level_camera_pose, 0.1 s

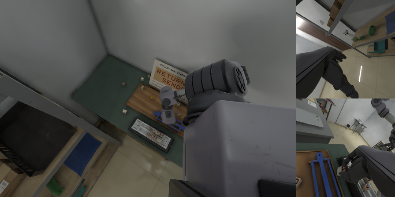R 139 860 219, 3 100 -4, 16 -4 -99, 4, tips 13 34 124, 22 61 125, 5 44 63, -12 41 56, -27 39 51. L -149 818 -324, -3 94 -34, 96 12 25, 96, tips 15 12 123, 26 -105 124, 5 -106 125, -16 -106 122, -40 -102 103. Base. Head -83 66. Camera 1751, 0 91 41, 100 0 0
R535715305503600496516496401004t500500500i500500500m500500500r500500500l500500500 L463704169497594466596512525096t500500500i500500500m500500500r500500500l500500500 B500500500 E500500

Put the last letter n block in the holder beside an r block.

R524714303500600495488495401000t504514496i499486495m500501500r500502499l500501499
